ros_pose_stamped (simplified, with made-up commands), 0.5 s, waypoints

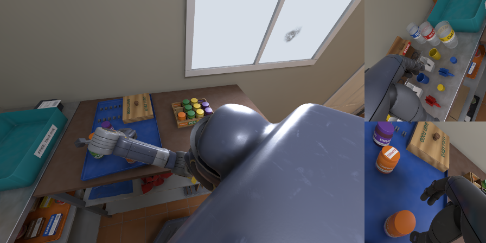R 481 -201 126, 0 -1 -100, 63 -77 1, 56, tips 15 11 125, 24 82 126, 6 82 126, -10 40 66, -22 39 59. L 429 356 346, 0 0 -100, -99 -15 0, 96, tips 15 12 123, 21 -106 124, 4 -106 125, -13 -107 122, -28 -104 102. Base. Head -56 47. Camera 78 -64 662, 38 -56 -73, -83 -56 0
right_pose: {position: {x: 0.4809, y: -0.2011, z: 0.1262}, orientation: {x: 0.941, y: 0.337, z: 0.000, w: 0.004}}
right_gripper: {position: 0.0563}
right_thumb: {thumb_x: 0.0149, thumb_y: 0.0109, thumb_z: 0.1246}
right_index: {index_x: 0.0242, index_y: 0.0820, index_z: 0.1255}
right_middle: {middle_x: 0.0061, middle_y: 0.0825, middle_z: 0.1257}
right_ring: {ring_x: -0.0095, ring_y: 0.0404, ring_z: 0.0657}
right_little: {little_x: -0.0217, little_y: 0.0392, little_z: 0.0593}
left_pose: {position: {x: 0.4295, y: 0.3564, z: 0.3458}, orientation: {x: 0.757, y: -0.653, z: 0.000, w: 0.001}}
left_gripper: {position: 0.0960}
left_thumb: {thumb_x: 0.0150, thumb_y: 0.0120, thumb_z: 0.1231}
left_index: {index_x: 0.0211, index_y: -0.1057, index_z: 0.1242}
left_middle: {middle_x: 0.0040, middle_y: -0.1062, middle_z: 0.1253}
left_ring: {ring_x: -0.0125, ring_y: -0.1069, ring_z: 0.1215}
left_little: {little_x: -0.0282, little_y: -0.1044, little_z: 0.1022}
base: {forward: 0.0000, left: 0.0000, turn_left: 0.000}
head: {pan: -0.975, tilt: 0.824}

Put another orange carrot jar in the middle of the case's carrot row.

right_pose: {position: {x: 0.4818, y: -0.1884, z: 0.1111}, orientation: {x: 0.940, y: 0.340, z: 0.002, w: 0.001}}
right_gripper: {position: 0.0567}
right_thumb: {thumb_x: 0.0150, thumb_y: 0.0110, thumb_z: 0.1247}
right_index: {index_x: 0.0241, index_y: 0.0822, index_z: 0.1256}
right_middle: {middle_x: 0.0060, middle_y: 0.0834, middle_z: 0.1257}
right_ring: {ring_x: -0.0095, ring_y: 0.0404, ring_z: 0.0659}
right_little: {little_x: -0.0215, little_y: 0.0389, little_z: 0.0588}
left_pose: {position: {x: 0.4293, y: 0.3563, z: 0.3460}, orientation: {x: 0.756, y: -0.655, z: 0.000, w: 0.001}}
base: {forward: 0.0005, left: 0.0002, turn_left: 0.000}
